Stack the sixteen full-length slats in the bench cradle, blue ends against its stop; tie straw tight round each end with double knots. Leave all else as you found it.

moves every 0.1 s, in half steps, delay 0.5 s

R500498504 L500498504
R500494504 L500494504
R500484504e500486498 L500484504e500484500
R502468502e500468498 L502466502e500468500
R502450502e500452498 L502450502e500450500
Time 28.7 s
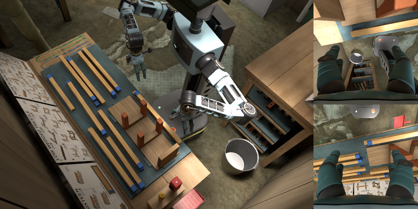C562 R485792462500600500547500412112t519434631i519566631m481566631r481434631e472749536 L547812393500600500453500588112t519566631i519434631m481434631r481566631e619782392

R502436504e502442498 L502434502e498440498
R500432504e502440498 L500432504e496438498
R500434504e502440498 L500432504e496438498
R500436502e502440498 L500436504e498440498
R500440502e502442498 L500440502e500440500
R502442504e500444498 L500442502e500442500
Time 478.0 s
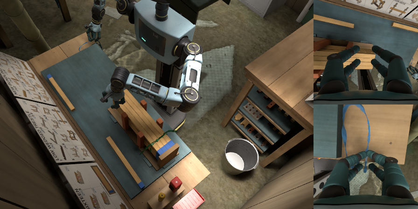C562 R401860576471591472431500572000t516496630i519509631m481515631r481485631e439737599 L458783404476597504428479566026t519521631i519479631m481479631r481521631e544751390

hold
hold
hold
hold
hold
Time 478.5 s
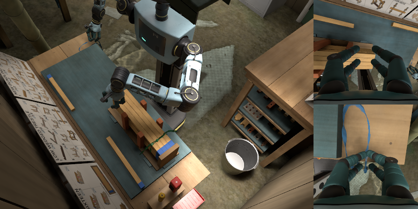C562 R401860576470591472431500572000t516496630i519509631m481515631r481485631e439737599 L458783404476597504428479566026t519521631i519479631m481479631r481521631e544751390

hold
hold
hold
hold
hold
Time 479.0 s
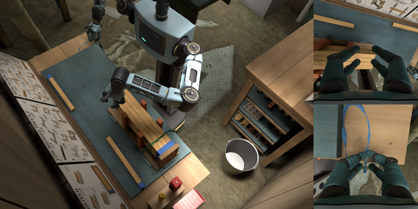C562 R401860576470591472431500572000t516496630i519509631m481515631r481485631e439737599 L458783404476597504428479566026t519521631i519479631m481479631r481521631e544751390

hold
hold
hold
hold
Rm500490498r500511498
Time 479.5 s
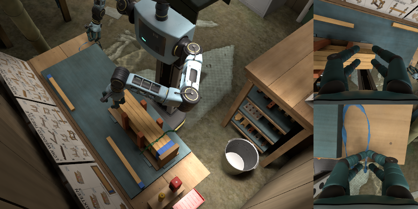C562 R401860576470591472431500572000t516496630i519509631m481515631r481485631e439737599 L458783404476597504428479566026t519521631i519479631m481479631r481521631e544751390

Rm500486494r500514494
Rm500486494r500514494
Rm500488494r500512494
Rm500488494r500513494
hold
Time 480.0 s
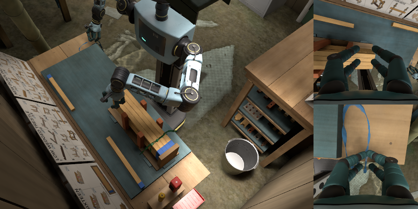C562 R401860576470591472431500572000t516496630i519509631m481515631r481485631e439737599 L458783404476597504428479566026t519521631i519479631m481479631r481521631e544751390

hold
hold
hold
hold
hold
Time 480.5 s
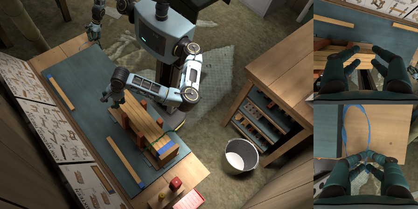C562 R401860576470591472431500572000t516496630i519509631m481508629r481492629e439737599 L458783404476597504428479566026t519521631i519479631m481479631r481521631e544751390

hold
hold
hold
hold
hold
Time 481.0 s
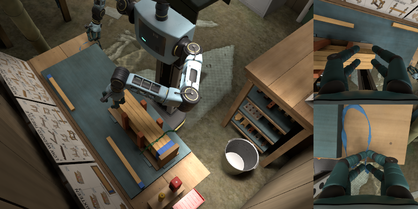C562 R401860576470591472431500572000t516496630i519509631m481508629r481492629e439737599 L458783404476597504428479566026t519521631i519479631m481479631r481521631e544751390

hold
hold
hold
hold
hold
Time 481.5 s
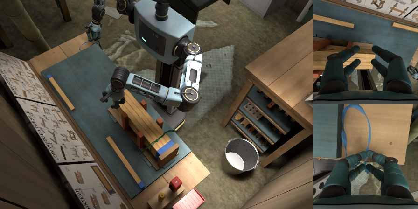C562 R401860576470591472431500572000t516496630i519509631m481508629r481492629e439737599 L458783404476597504428479566026t519521631i519479631m481479631r481521631e544751390

hold
hold
hold
hold
hold
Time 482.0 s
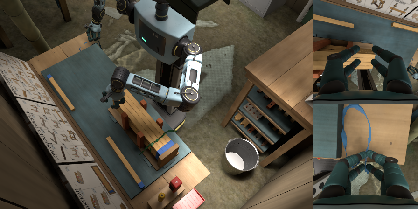C562 R401860576470591472431500572000t516496630i519509631m481508629r481492629e439737599 L458783404476597504428479566026t519521631i519479631m481479631r481521631e544751390

hold
hold
R500502502509500491500
R500500502516502482500
R498496500524502475500
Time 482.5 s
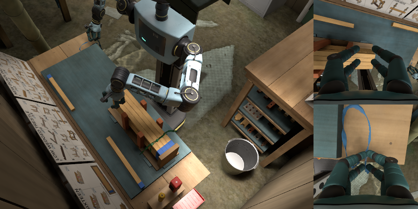C562 R401860576470591472431500572000t516496630i519509631m481508629r481492629e439737599 L458783404476597504428479566026t519521631i519479631m481479631r481521631e544751390

R498494500525504473500
R498494500527504473500
R500494498525504471500
R501494494525504471500
R507500487523502471500
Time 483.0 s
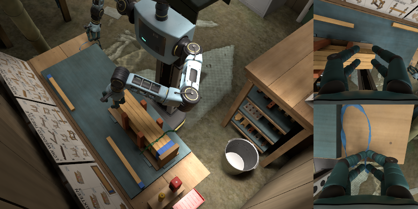C562 R401860577475594476431500573000t516495631i519509631m481508629r481492629e437735597 L458783404476597504428479566026t519521631i519479631m481479631r481521631e544751390

R512504485r500512494
R513504489509500487500
R510502497
hold
hold
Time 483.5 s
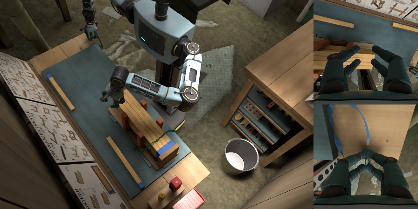C562 R400858578493600495434499575000t515494631i519508631m481508629r481492629e418728575 L458783405476597504428479566026t519521631i519479631m481479631r481521631e544751390

hold
hold
hold
hold
hold
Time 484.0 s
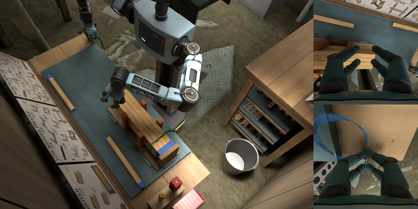C562 R401858576500600500434500575000t516495631i519508630m481508629r481492629e410729560 L458783405476597504428479566026t519521631i519479631m481479631r481521631e544751390

hold
hold
hold
hold
hold
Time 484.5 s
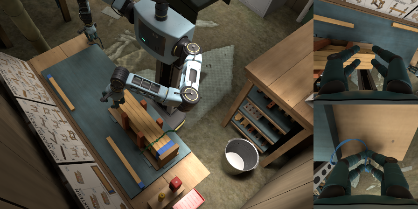C562 R401858576500600500434500575000t516495631i519508630m481508629r481492629e410729560 L458783405476597504428479566026t519521631i519479631m481479631r481521631e544751390

hold
hold
hold
hold
hold
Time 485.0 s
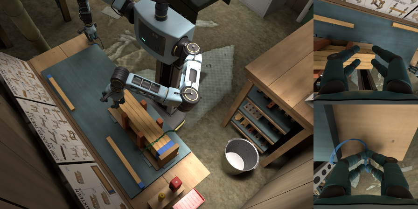C562 R401858576500600500434500575000t516495631i519508630m481508629r481492629e410729560 L458783405476597504428479566026t519521631i519479631m481479631r481521631e544751390

hold
hold
hold
hold
hold
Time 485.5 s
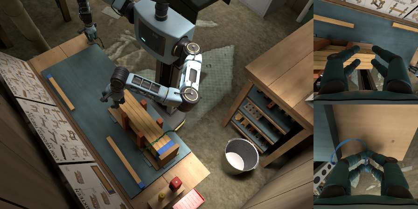C562 R401858576500600500434500575000t516495631i519508630m481508629r481492629e410729560 L458783405476597504428479566026t519521631i519479631m481479631r481521631e544751390

hold
hold
hold
hold
hold
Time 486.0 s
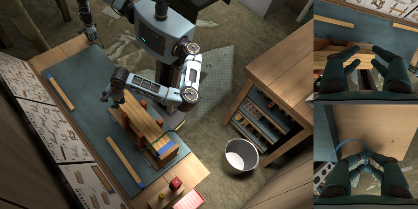C562 R401858576500600500434500575000t516495631i519508630m481508629r481492629e410729560 L458783405476597504428479566026t519521631i519479631m481479631r481521631e544751390

hold
hold
hold
hold
hold
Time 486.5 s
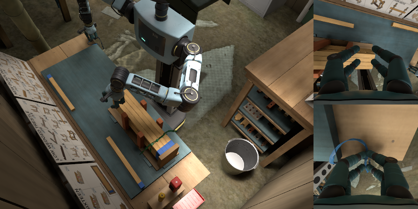C562 R401858576500600500434500575000t516495631i519508630m481508629r481492629e410729560 L458783405476597504428479566026t519521631i519479631m481479631r481521631e544751390

hold
hold
hold
hold
hold
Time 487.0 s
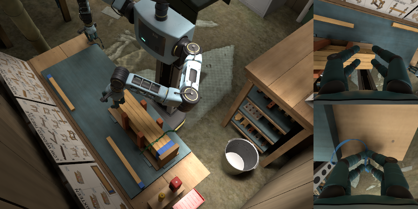C562 R401858576500600500434500575000t516495631i519508630m481508629r481492629e410729560 L458783405476597504428479566026t519521631i519479631m481479631r481521631e544751390

hold
hold
hold
hold
hold
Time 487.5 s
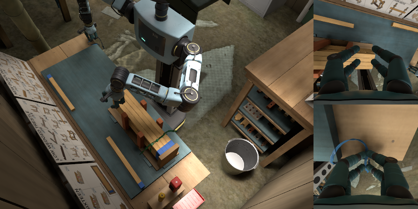C562 R401858576500600500434500575000t516495631i519508630m481508629r481492629e410729560 L458783405476597504428479566026t519521631i519479631m481479631r481521631e544751390

hold
hold
hold
hold
hold
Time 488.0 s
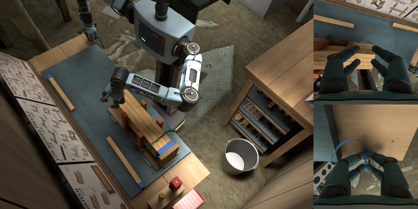C562 R401858576500600500434500575000t516495631i519508630m481508629r481492629e410729560 L458783405476597504428479566026t519521631i519479631m481479631r481521631e544751390

hold
hold
hold
hold
hold
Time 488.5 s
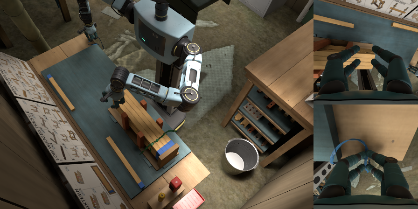C562 R401858576500600500434500575000t516495631i519508630m481508629r481492629e410729560 L458783405476597504428479566026t519521631i519479631m481479631r481521631e544751390

hold
hold
hold
hold
hold
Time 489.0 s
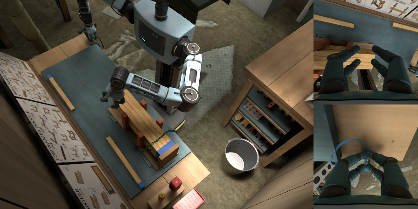C562 R401858576500600500434500575000t516495631i519508630m481508629r481492629e410729560 L458783405476597504428479566026t519521631i519479631m481479631r481521631e544751390

hold
hold
hold
hold
hold
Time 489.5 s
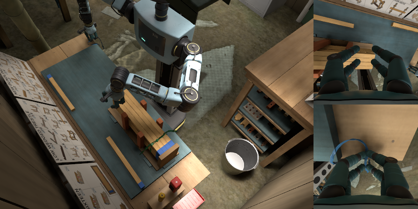C562 R401858576500600500434500575000t516495631i519508630m481508629r481492629e410729560 L458783405476597504428479566026t519521631i519479631m481479631r481521631e544751390

hold
hold
hold
hold
hold
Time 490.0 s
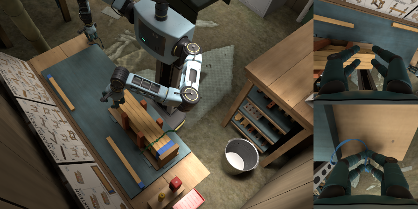C562 R401858576500600500434500575000t516495631i519508630m481508629r481492629e410729560 L458783405476597504428479566026t519521631i519479631m481479631r481521631e544751390

hold
hold
hold
hold
hold
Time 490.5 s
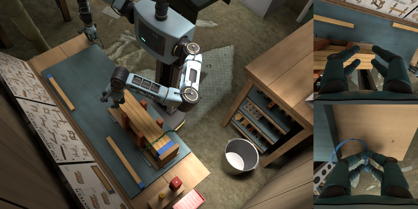C562 R401858576500600500434500575000t516495631i519508630m481508629r481492629e410729560 L458783405476597504428479566026t519521631i519479631m481479631r481521631e544751390

hold
hold
hold
hold
hold
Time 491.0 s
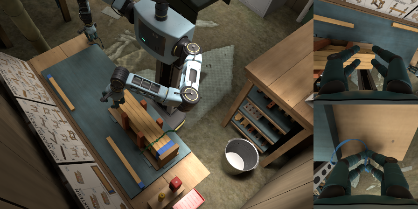C562 R401858576500600500434500575000t516495631i519508630m481508629r481492629e410729560 L458783405476597504428479566026t519521631i519479631m481479631r481521631e544751390

hold
hold
hold
hold
hold
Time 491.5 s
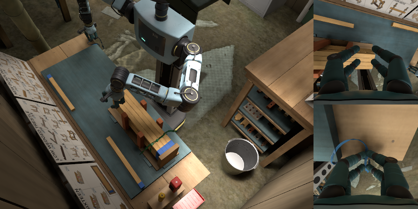C562 R401858576500600500434500575000t516495631i519508630m481508629r481492629e410729560 L458783405476597504428479566026t519521631i519479631m481479631r481521631e544751390

hold
hold
hold
hold
R504498504 L502496502
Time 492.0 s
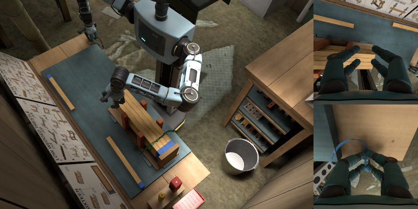C562 R401858576500600500434500575000t516495631i519508630m481508629r481492629e410729560 L458783405476597504428479566026t519521631i519479631m481479631r481521631e544751390

R504486504e500486502 L502482502e498484500
R504466504e500468500 L502464500e498466500
R502446502m500488494e500450498 L504446500e498450500
R502436502e499440494 L504438500e498442500
R504438500e500440496 L504440500e498442500
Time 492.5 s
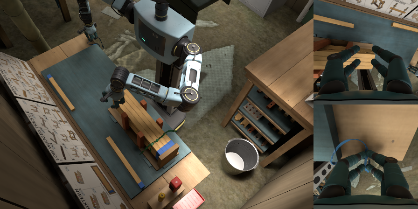C562 R401858576500600500434500575000t516495631i519508630m481508629r481492629e410729560 L458783405476597504428479566026t519521631i519479631m481479631r481521631e544751390

R504448500e498450502 L504450500e500448500
Re498468502 Le500466500
R502484502
L502494502
hold
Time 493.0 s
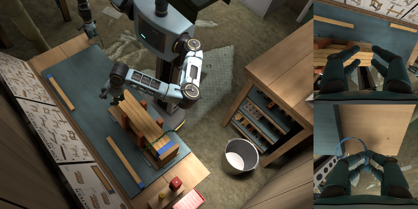C562 R401850576500600500434500575000t515494631i519508630m481508629r481492629e410722560 L458775405476597504428479566026t519521631i519479631m481479631r481521631e544744390

hold
L504498500
hold
hold
hold
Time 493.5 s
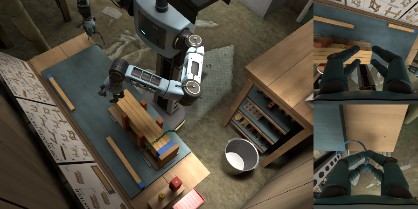C562 R401845576500600500434500575000t515494631i519508630m481508629r481492629e410716560 L458770405476597504428479566026t519521631i519479631m481479631r481521631e544737390

hold
hold
hold
hold
hold
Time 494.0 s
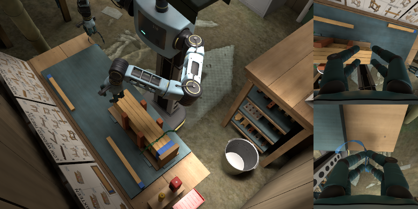C562 R401845576500600500434500575000t515494631i519508630m481508629r481492629e410716560 L458770405476597504428479566026t519521631i519479631m481479631r481521631e544737390

hold
hold
hold
hold
hold
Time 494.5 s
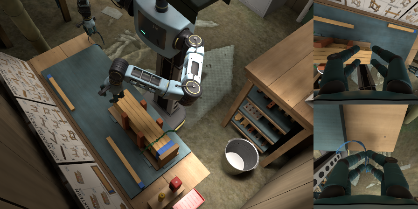C562 R401845576500600500434500575000t515494631i519508630m481508629r481492629e410716560 L458770405476597504428479566026t519521631i519479631m481479631r481521631e544737390

hold
hold
hold
hold
hold
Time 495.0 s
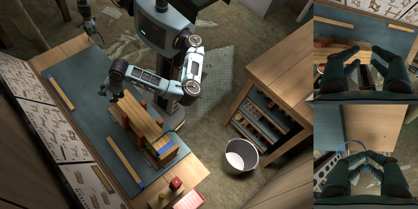C562 R401845576500600500434500575000t515494631i519508630m481508629r481492629e410716560 L458770405476597504428479566026t519521631i519479631m481479631r481521631e544737390

hold
hold
hold
hold
Re495502486
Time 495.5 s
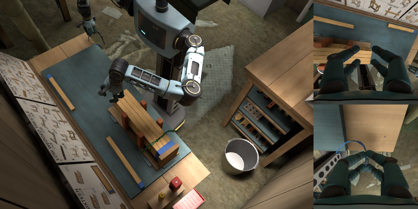C562 R401845576500600500434500575000t515494631i519508630m481508629r481492629e410716560 L458770405476597504428479566026t519521631i519479631m481479631r481521631e544737390

Re492504479
R498498498500502504500e494500484
R491496495503506506500e500498498
R485494491505514510500e510490521
R479492488507522513500e528482559
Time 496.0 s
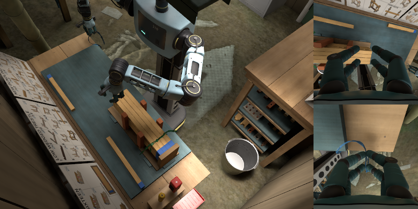C562 R401845576500600500434500575000t515494631i519508630m481508629r481492629e410716560 L458770405476597504428479566026t519521631i519479631m481479631r481521631e544737390

R484488478509530511500e533484565
R497486466509536505500e527484549
R519482448507538493500e519486528
R539478430504536479500e519490526
R563472409497530466500e524494538
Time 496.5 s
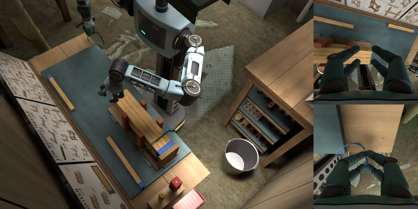C562 R399845576497600502437497578000t515494631i519508630m481508629r481492629e410715559 L458770404476597504428479566026t519521631i519479631m481479631r481521631e544737390

R583464389487522455500e527502549
R592454380481512448500e528508553
R592446382476504446500
R580446397475498452500
R560452419478494464500
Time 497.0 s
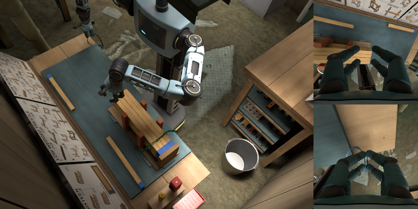C562 R400842567500600508458493590000t515494631i519508630m481508629r481492629e415712568 L458770405476597504428479566026t519521631i519479631m481479631r481521631e544737390

R541466448485494475500
hold
hold
R504496498498500498500
hold
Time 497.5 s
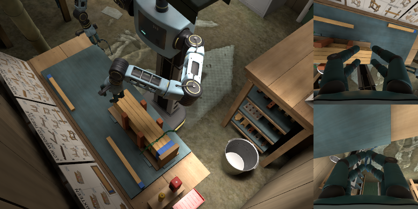C562 R417832545532595495465516592000t515494631i519508630m481508629r481492629e420712577 L458770405476597504428479566026t519521631i519479631m481479631r481521631e544737390

hold
hold
hold
hold
hold
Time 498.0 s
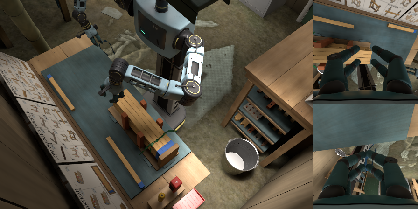C562 R421829540539591491465524590000t515494631i519508630m481508629r481492629e421714579 L458770405476597504428479566026t519521631i519479631m481479631r481521631e544737390

hold
hold
hold
hold
hold
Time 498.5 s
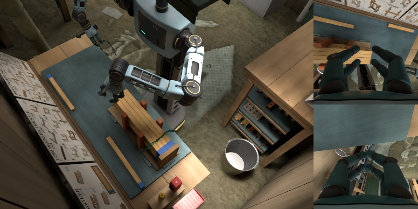C562 R421829540539591491465524590000t515494631i519508630m481508629r481492629e421714579 L458770405476597504428479566026t519521631i519479631m481479631r481521631e544737390

hold
hold
hold
hold
hold
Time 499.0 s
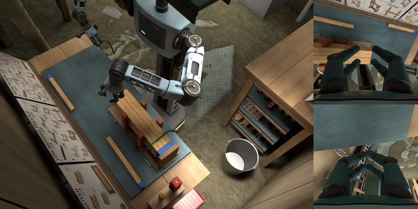C562 R421829540539591491465524590000t515494631i519508630m481508629r481492629e421714579 L458770405476597504428479566026t519521631i519479631m481479631r481521631e544737390

hold
hold
hold
hold
hold
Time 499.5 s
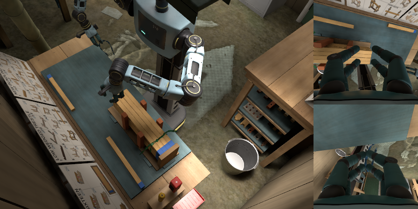C562 R421829540539591491465524590000t515494631i519508630m481508629r481492629e421714579 L458770405476597504428479566026t519521631i519479631m481479631r481521631e544737390

hold
hold
hold
hold
hold
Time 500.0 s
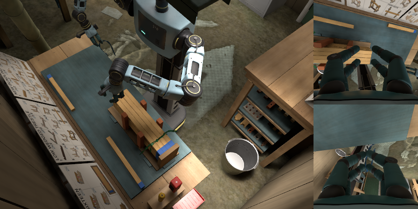C562 R421829540539591491465524590000t515494631i519508630m481508629r481492629e421714579 L458770405476597504428479566026t519521631i519479631m481479631r481521631e544737390

hold
hold
hold
hold
hold
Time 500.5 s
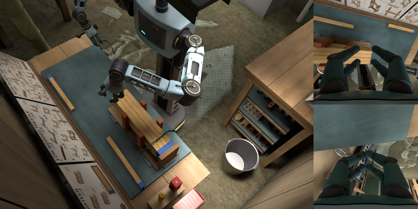C562 R421829540539591491465524590000t515494631i519508630m481508629r481492629e421714579 L458770405476597504428479566026t519521631i519479631m481479631r481521631e544737390

hold
hold
hold
hold
hold
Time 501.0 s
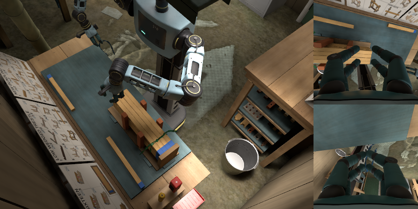C562 R421829540539591491465524590000t515494631i519508630m481508629r481492629e421714579 L458770405476597504428479566026t519521631i519479631m481479631r481521631e544737390

hold
hold
hold
hold
hold
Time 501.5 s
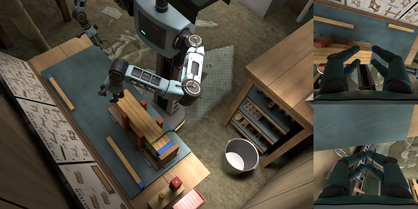C562 R421829540539591491465524590000t515494631i519508630m481508629r481492629e421714579 L458770405476597504428479566026t519521631i519479631m481479631r481521631e544737390

hold
hold
hold
hold
hold
